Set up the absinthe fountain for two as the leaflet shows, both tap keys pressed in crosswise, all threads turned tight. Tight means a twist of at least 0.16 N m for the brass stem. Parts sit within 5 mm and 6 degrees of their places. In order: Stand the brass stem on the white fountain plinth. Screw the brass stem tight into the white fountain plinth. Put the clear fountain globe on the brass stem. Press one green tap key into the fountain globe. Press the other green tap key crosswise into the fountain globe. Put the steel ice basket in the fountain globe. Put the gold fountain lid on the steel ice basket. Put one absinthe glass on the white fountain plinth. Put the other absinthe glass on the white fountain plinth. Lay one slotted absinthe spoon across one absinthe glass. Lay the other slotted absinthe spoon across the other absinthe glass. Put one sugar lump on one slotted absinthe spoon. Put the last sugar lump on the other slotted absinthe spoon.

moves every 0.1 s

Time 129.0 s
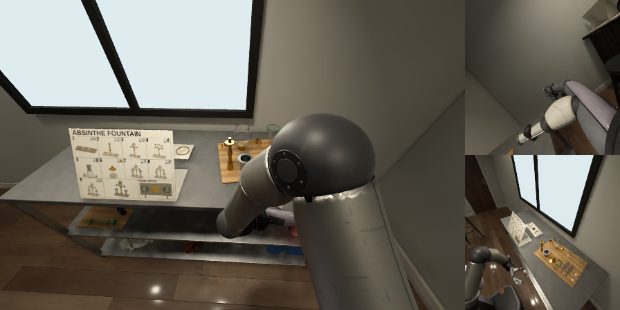C541 R545593316565503576576498435080t513490603i518589604m503590605r489590602e520527282 E500541

hold
R500497500
R500491500e500492500
R499482499e500483500
R499473499e500474499
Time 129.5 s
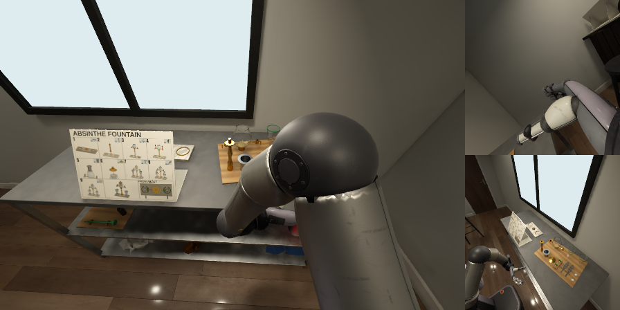C541 R545593316565503576576498435080t513490603i518589604m503590605r489590602e520526281 E500541

R499466499e502469497
R500466500e502468497
R500469500e501470499
R500471500e500472500
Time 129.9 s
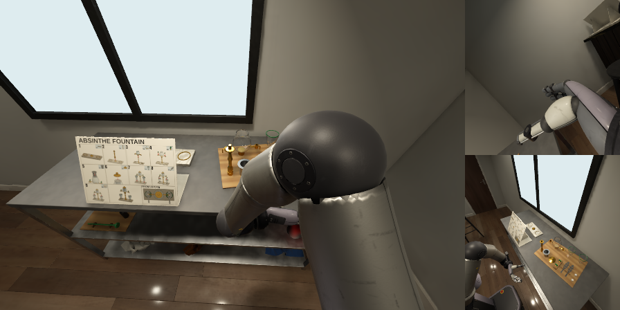C541 R545591316565503576576498435080t513490603i518589604m503590605r489590602e521526281 E500541

R499471500e500472500
R499472499e500472500
R499474499e499474502
R500480499e497479505
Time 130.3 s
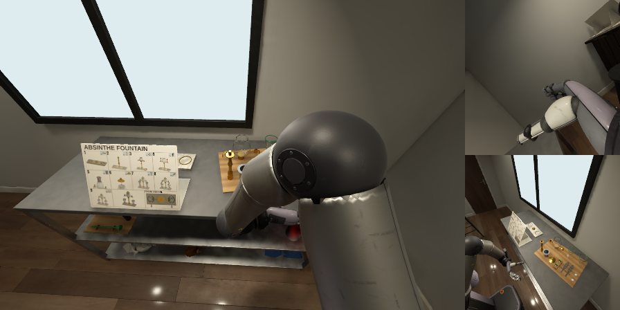C541 R545592316565503576576498435080t513490603i518589604m503590605r489590602e521526281 E500541

hold
hold
hold
hold
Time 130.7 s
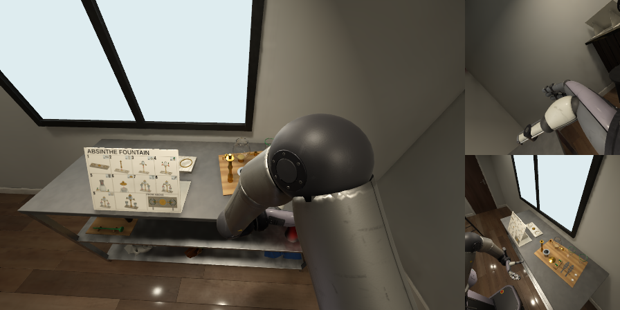C541 R545593316565503576576498435080t513490603i518589604m503590605r489590602e520528282 E500541

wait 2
Ri501500500r500489501
R499499500m501500500r500467495
Ri502500500m502500500r501448474
Rr502455458
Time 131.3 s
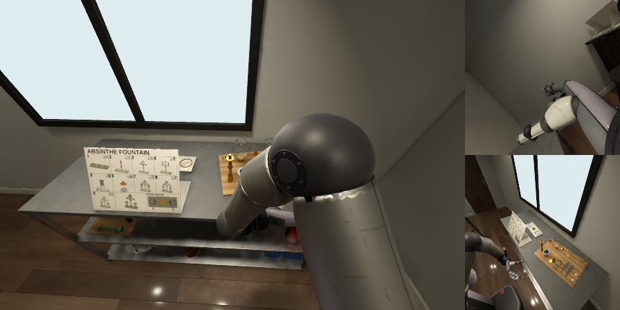C541 R545593316565503576576498435080t513490603i519589604m504590605r490557597e520527282 E500541

Rr502477459
hold
hold
R496498505496497500500t500501501i500498501m500498500r500500497
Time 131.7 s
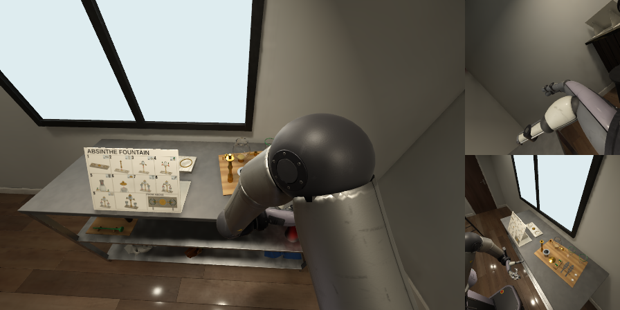C541 R545593316565503576576498435080t513489603i520589604m505590605r492534557e520527282 E500541

R493495510492494501500t500505502i500495502
R488493517487491501500t500520504i500488503m500490501r500500498
R486491521484489501500t500505501i500495500m500495500r500499500
R483491525481486501500t500503500m500496500r500500501
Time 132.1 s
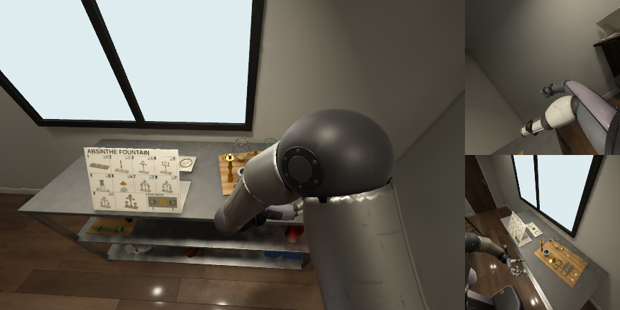C541 R543592319560511579580493441071t513499606i520581607m505584606r492534555e522525280 E500541

R481490529480484502500t500497498i500501498m500496499r500500501
R479489533478480502500t500500499i500497500
R477488537476478501500t500502499i500495500m500495500
R476489540475475501500t500504500i500495500m500495500
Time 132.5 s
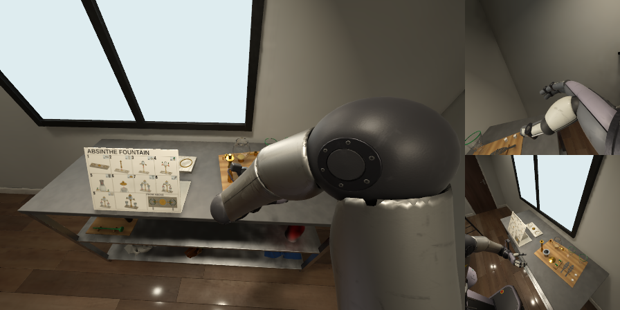C541 R536590329545531584589483459067t513499605i520579605m505579605r492534556e529522277 E500541

R475489542475473500500t500506500i500498500m500497500
R475491542476472500500t501521499i500491500m500489499r500500498
R475493543477471500500t500504500i500499500m500499500r500500499
R475495543477470499500t500512500i500492500m500493500r500500499
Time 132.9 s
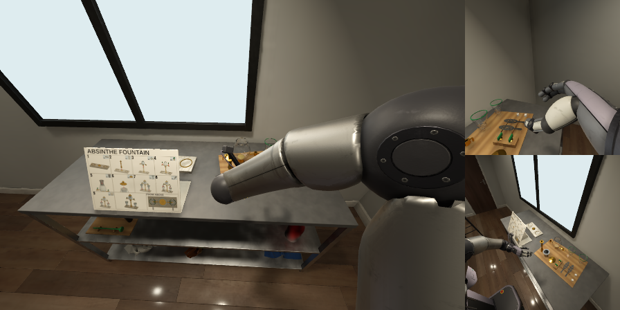C541 R527588344517556581597476496045t513513604i520571605m505571605r492534555e537519276 E500541

R475498544478469499500t499494500i500501500m500501501r500500501
R475500543479468498500
R476502543480468497500i500502500m500502500
R477505541480469496500
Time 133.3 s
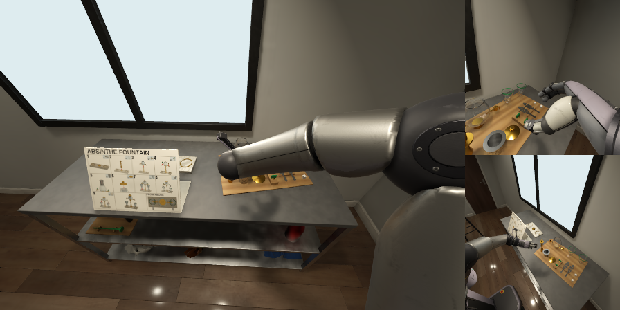C541 R518588357494575566591478534050t512508605i520572605m505571606r492534555e545521278 E500541

R477507540481469496500
R478509538483470495500
R479511536484471495500
R480512533485473494500
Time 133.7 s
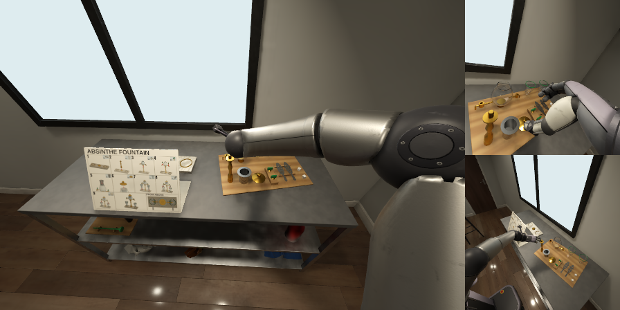C541 R510591369480587545574483565052t512507604i520572605m505572605r492534555e549527284 E500541

R481514531486474493500
R481515528487475493500
R482517527489476492500
R482518525490477491500
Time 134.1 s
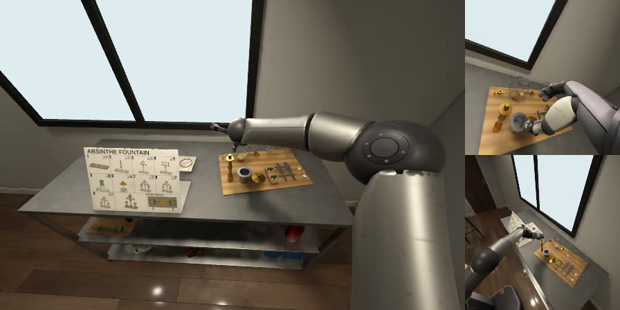C541 R505596378477594525552490585052t512507604i520572605m505572605r492534556e549535291 E500541

R483519524490477490500
R483520523491477489500
R483521522492477489500
R482523521493478487500
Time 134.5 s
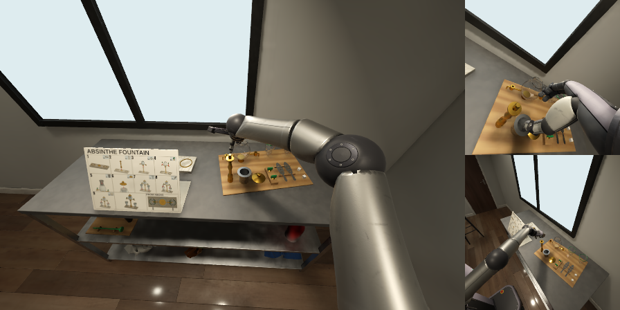C541 R499603385484598510528495596052t512507604i520572605m505572605r492534555e545546299 E500541

R483524519493478486500
R485523516495481487500
R487520512496484489500
R492513507498490493500
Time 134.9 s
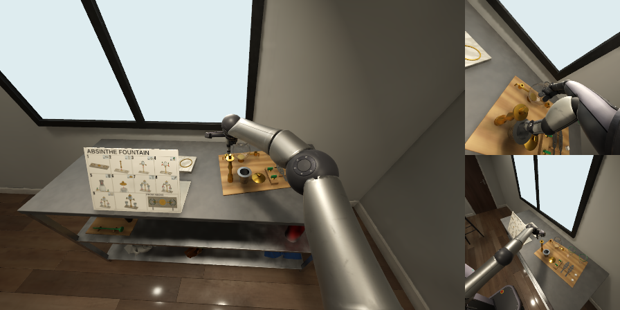C541 R496609390495600501508499600052t512507604i520572605m505572605r492534556e536557303 E500541

hold
hold
hold
hold
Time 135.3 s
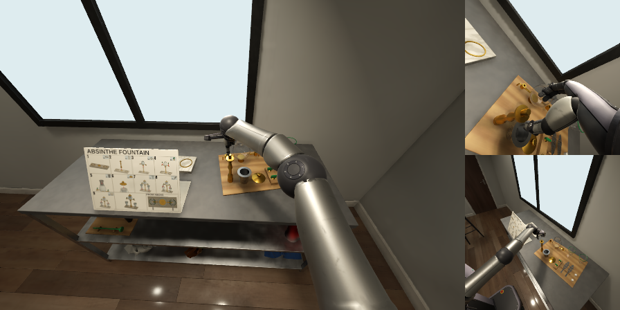C541 R494612392500600500502500600052t512507604i520572605m505572605r492534556e533560304 E500541

hold
R499499499
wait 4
R499498499
R499498498
hold
R499498498
hold
hold
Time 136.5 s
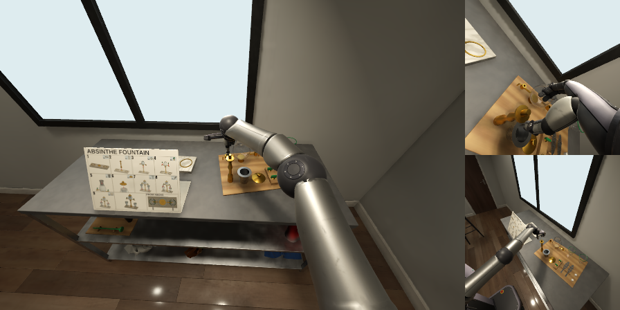C541 R494612392500600500502500600052t512507604i520572605m505572605r492534556e533560304 E500541

R502506500
R504514502
R506522503
R505526503
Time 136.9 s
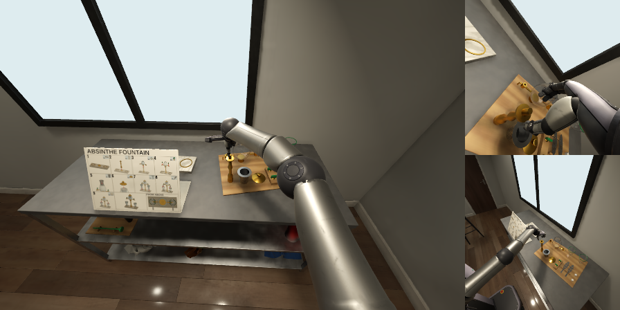C541 R495615393500600500502500600052t512507604i520572605m505572605r492534556e534562305 E500541

R504526502
R502526500
R501524500
R500522499
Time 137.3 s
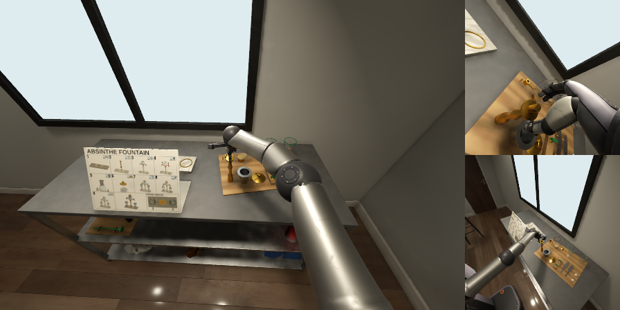C541 R496624393500600500502500600052t512507604i520572605m505572605r492534556e534566305 E500541

R500515499
hold
hold
Rt500505500i500496500m500496500
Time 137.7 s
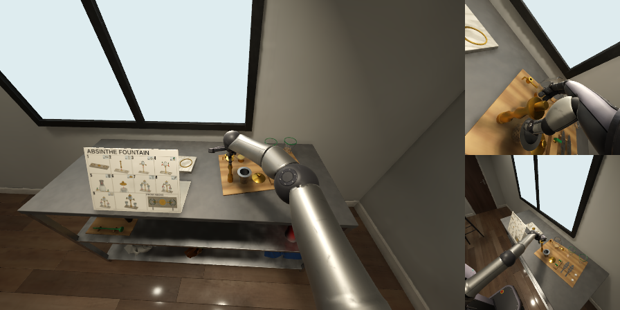C541 R496628393500600500502500600052t512507604i520572605m505572605r492534556e534568306 E500541

Rt500512500i500488500m500488500
R499498499t500512500m500488500
Rt500501500i500498500m500498500
Rt501512498i499496499m500497499r500500499
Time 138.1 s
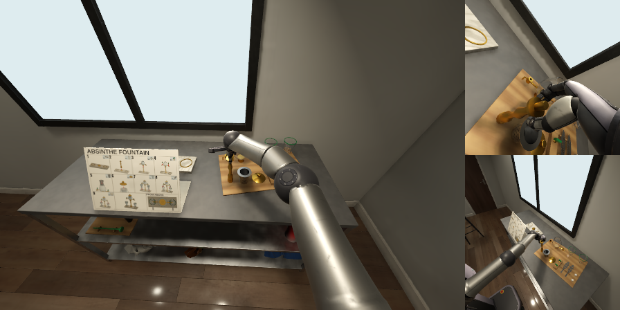C541 R496628393500600500502500600036t512514605i520564606m505562606r492534556e534568306 E500541

Rt503529491i499487497m500489496r500500497
Rt505542481i498479493m499481492
Rt505539482i498478493m499481492
Rt505540481i497475492m499478491r500500498
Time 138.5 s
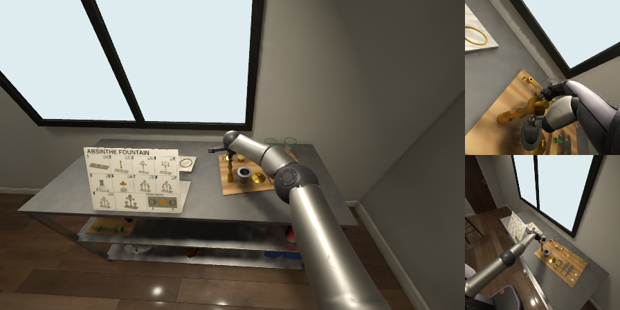C541 R496628393500600500502500600031t512519604i520564605m504562605r492534553e534568306 E500541

Rt504537483i498476493m500480492r500500498
R500499499t503530489i498480495m501484495r500500498
Rt502527491i498482496m502487496r500500498
Rt502524493i497484497m502488497r500500498
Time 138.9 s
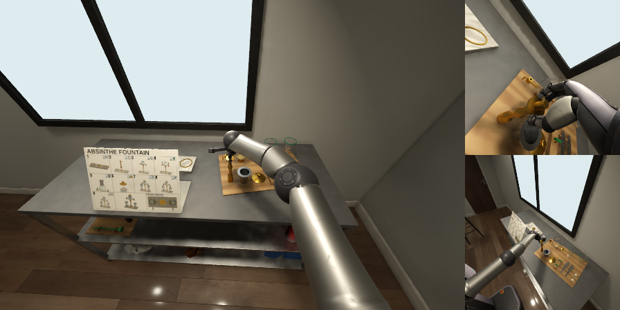C541 R496628393500600500502500600031t512518604i521563605m504561605r492534551e534568306 E500541

Rt502521494i498486497m501490497r500500498
Rt502520495i498488498m500491498r500501498
Rt502518496i498489498m500492498
Rt502520494i498488497m500491497
Rt503524493i498486497m501489497r500501499
Rt503528491i498485496m500488496
R499497499t504531489i497483496m500486495
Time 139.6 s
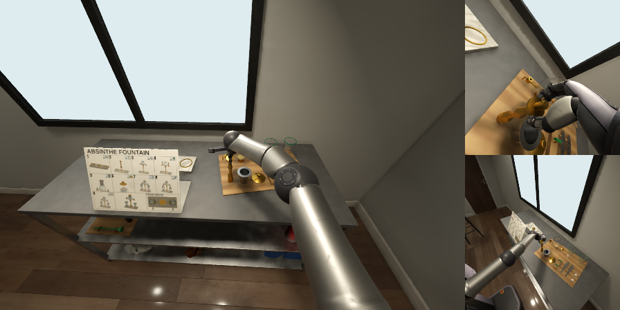C541 R496628393500600500502500600032t512517604i521563605m505561605r492535547e534568306 E500541

R499490499t504532489r500501499
R499482499
R498471498t504533488i498481495m500485495
R497464495500499500500t504535486i498480494m500484494
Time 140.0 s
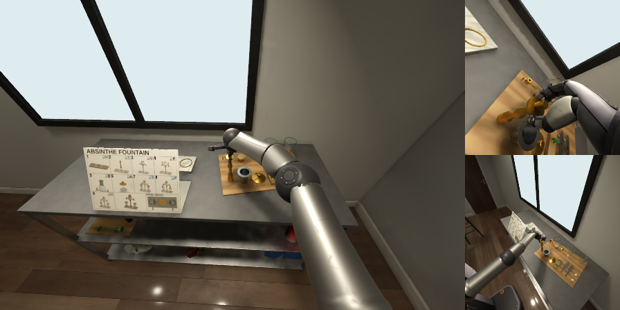C541 R496624393500600500502500600032t512517605i520563606m504561605r492536547e534566305 E500541

R494461490t504536485i497479494
R492463485500498500500
R494463481t504533487i497481495m501485495
R499465479500497500500t503531489i498482495m501486495
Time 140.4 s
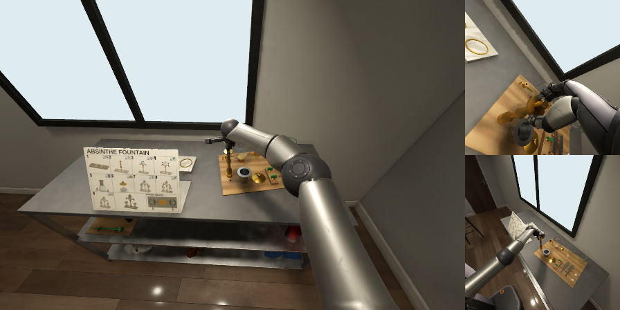C541 R494613390500600500500500600031t512518604i520563606m504561605r492536546e536559304 E500541

R507469482t503528491i498484496m501488496
R512477486500498500500t503525492i497486496m501489496
R511485492t502522494i497487497m501490497
Rt502520494i498488497m501491497
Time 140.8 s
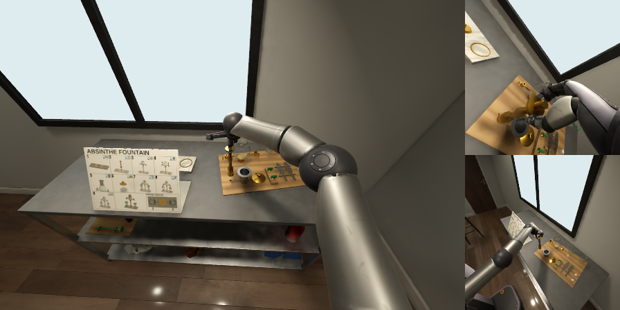C541 R497606386500600500498500600032t512517605i520563605m505561605r492536546e542552301 E500541

Rt502521494i498487497m500491497
Rt502523493i498486497m500490497
Rt504532488i498482495m499486495
Rt504537484i497479494m499483493
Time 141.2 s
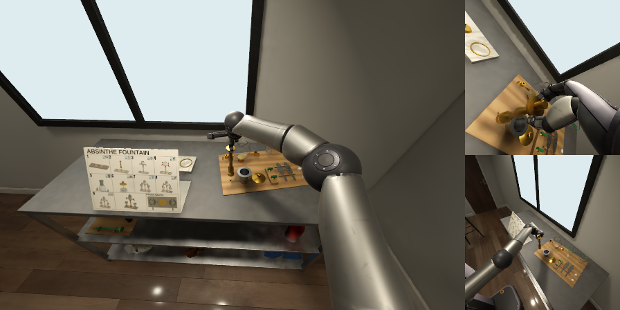C541 R498605385500600500498500600032t512517604i520563605m505561605r492536546e543551301 E500541

Rt505538484i497478494
Rt505539483i497476493m500481493
B501502500
Rt504536486i498478494m501483494 B503507500
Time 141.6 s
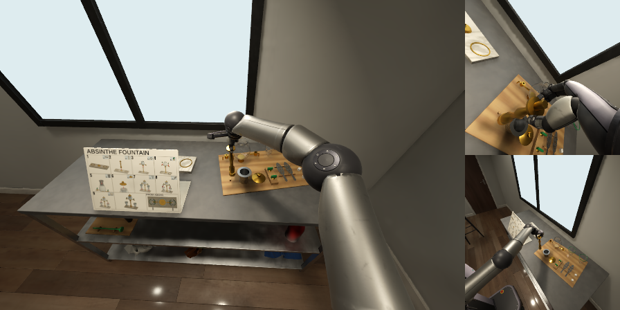C541 R498605385500600500498500600031t512517604i520563605m505560605r492536546e543551301 E500541

Rt503531489i498482495m500486495 B506514499
R497498499t503526492i498485496m500489496 B509521499
Rt502521494i499488497m500491497 B512528499
Rt502518496i499489498m500493498 B515535498
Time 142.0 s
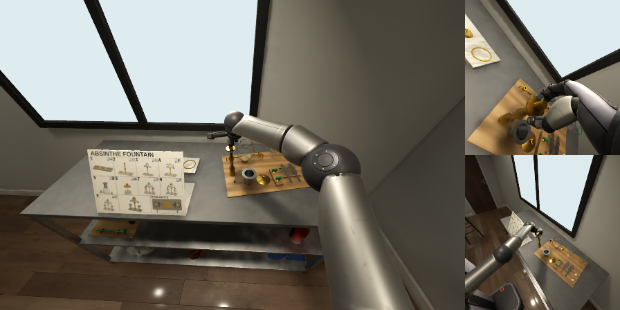C541 R497605385500600500498500600032t512517605i520563605m505561605r492536546e542551301 E500541

Rt502516496i499490498m500494498 B518542498
Rt502519496i498489498m500492498 B520547498
Rt503527492i498485496m500489496 B522552497
Rt504536487i498480495m500484494 B524556497
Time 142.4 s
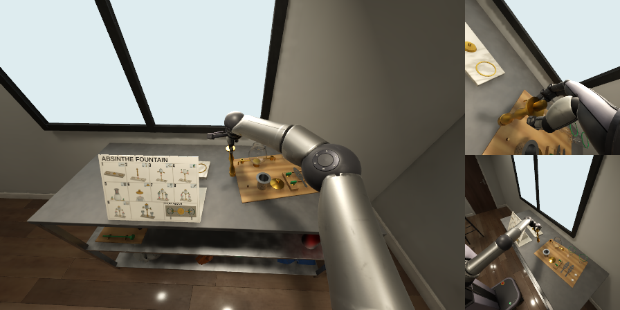C541 R497606385500600500498500600033t512516605i520563606m505561605r492536546e542551301 E500541

R499497498t505538484i498478494m500483493 B525560497
B527563497
Rt505536486i496480494m499484494 B528565497
Rt504532488i496481495m499485495 B528566497
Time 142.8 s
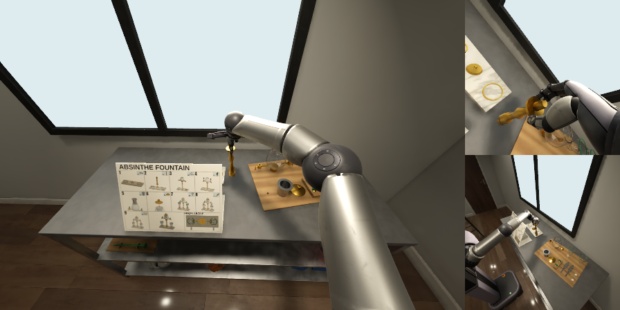C541 R498605385500600500498500600031t512517605i521562606m506561605r492536546e543551301 E500541

Rt504528491i497484496m499488496 B528566497
Rt503522494i498487497m500490497 B528566496
Rt503518496i498489498m500492498 B528564496
Rt502515497i498490498m500494498 B527562497
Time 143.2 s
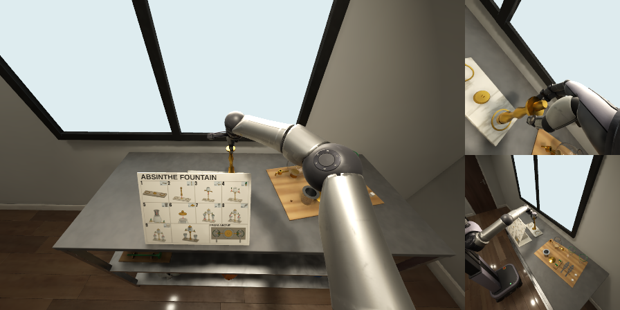C541 R498605385500600500498500600032t512517605i520563606m505561605r492536546e540551302 E500541

Rt502514497i499491498m500495498 B525559498
Rt501516496i499490498m500494498 B523556497
Rt502523494i499487497m500491497r500500501 B522551497
Rt503532489i498482495m500486495 B520546498
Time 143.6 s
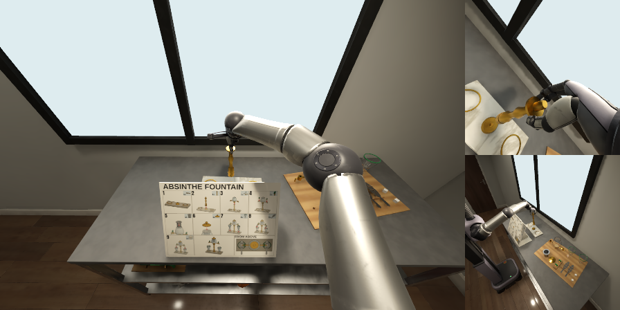C541 R498605385500600500498500600033t513516605i520563606m505561605r492536547e544551301 E500541

Rt504538484i497478493m499483493 B517540498
Rt504538484 B514534498
B512527499
Rt504536485i498479494 B509520499
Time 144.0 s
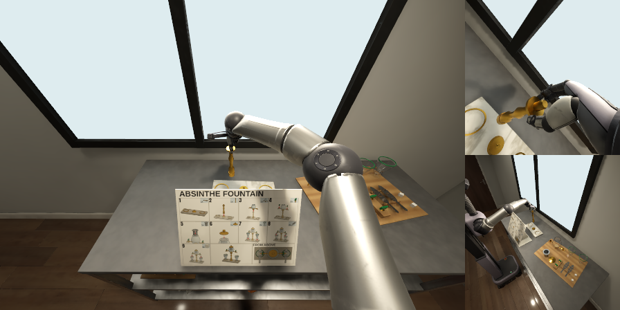C541 R498606385500600500498500600031t512517605i519563605m504560605r492536547e544551301 E500541

Rt504533487i499481495m501485494r500500499 B505513499
Rt503528491i499484496m501488496
Rt502522494i499487497m501491497
Rt501519496i498488498m500492498
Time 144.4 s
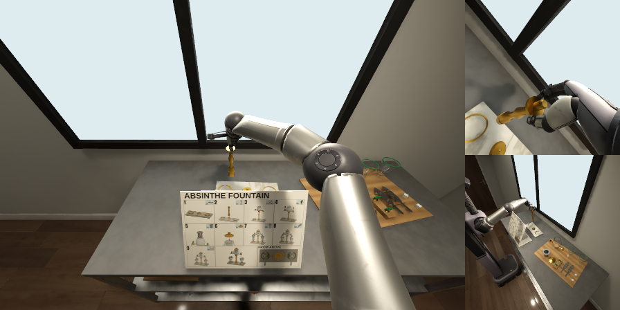C541 R498605385500600500498500600032t512517605i520563606m505560605r492536547e544551301 E500541

Rt501516496i498490498m500493498
Rt501515496m500494498
hold
Rt502522494i499488497m500492497r500500501
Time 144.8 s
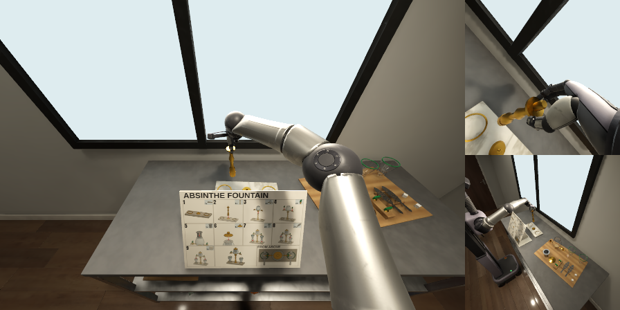C541 R498606385500600500498500600033t512516605i520563606m505561605r492536546e543551301 E500541

Rt504532489i498482495m500487495
Rt506543480i498476492m499480491
Rt506544479
Rt506543480m499481492
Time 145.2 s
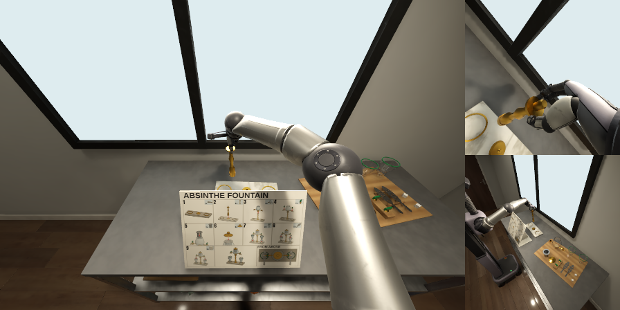C541 R498605385500600500498500600031t512517604i520562605m505560605r492536547e543551301 E500541

Rt505540483i497477493m499483493
Rt505535486i497480494m500485494r500500499
Rt504528491i497484496m500489496
Rt503521495i497488498m501492498
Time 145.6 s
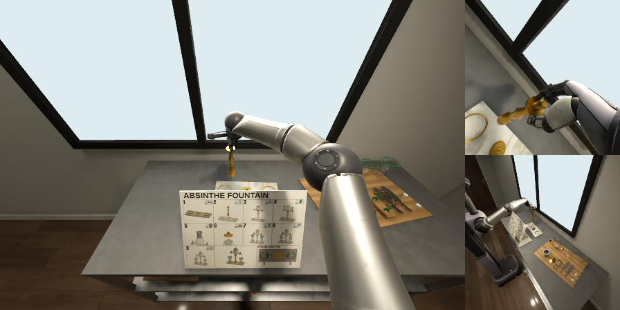C541 R498605385500600500498500600031t511517605i521562605m505560605r492536547e543551301 E500541

Rt503516497i497491499m500495499e507510503
Rt502512498i498492499m500496499e510517506
Rt502510498i499493498m500497499e512522507
Rt501511498i499492498r500500501e511523506
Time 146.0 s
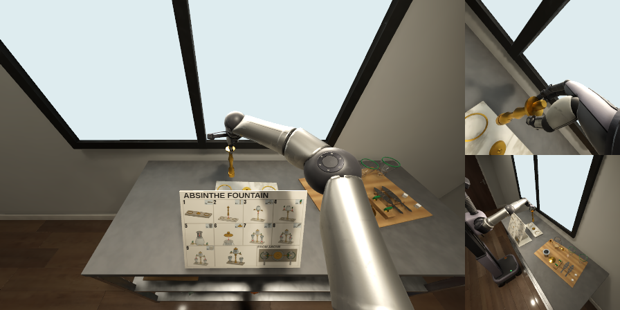C541 R498606385500600500497500600033t513516605i520563606m505561606r492536546e546555302 E500541

Rt501518496i499489498m500494498e509524506
Rt502527492i498485496m500489496r500499502e507525506
Rt504538485i498479494m499483493r500499501
Rt505538484i498478493
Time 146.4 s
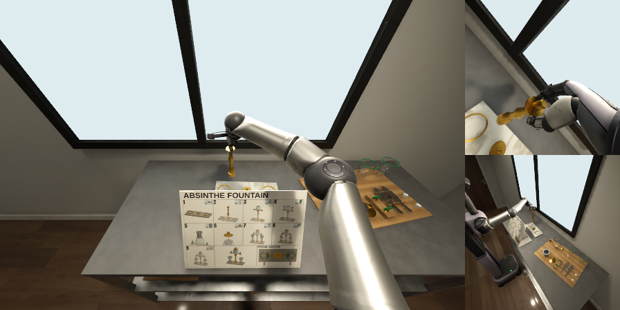C541 R498605385500600500498500600032t512517605i520562606m506560605r492536548e548562304 E500541

Rt505537485i498479494r500501499
Rt504535486i497480494m500485494
Rt504531489i497482495m500487495
Rt503526491i497485496m500489496
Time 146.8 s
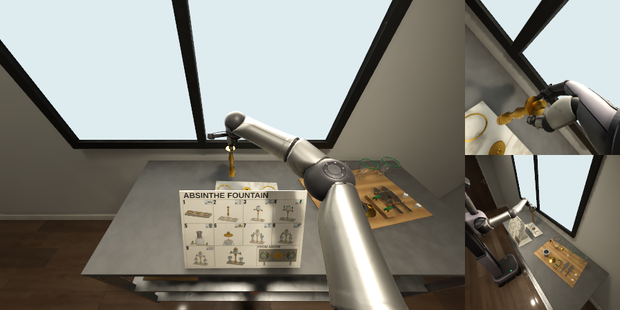C541 R498605385500600500498500600031t512517605i520563606m505560605r492536547e548563304 E500541

Rt502521494i498488497m500492497
R500497498t502517496i498489498m500494498
R505500498500498500500t502516496i499490498m500495498
R512502498500495500500t502517496i499489498m500494498
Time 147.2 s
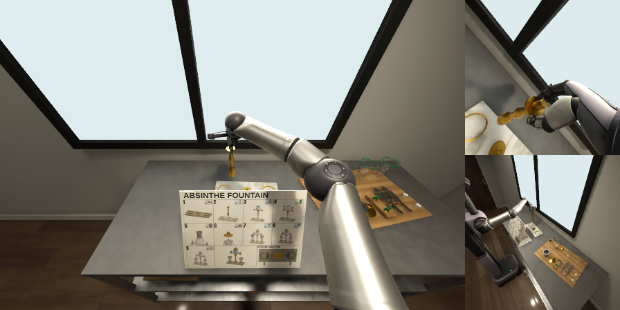C541 R498605385500600500497500600032t513517605i520563606m505560605r492537547e549563304 E500541

R525506495500490500500t502521494i499487497m500492497
R536508492500485500500t503530490i498482495m500487495
R543510488500482500500t504537485i497478494m500483494
R545511485501482500500t504539483i497477493m499483493
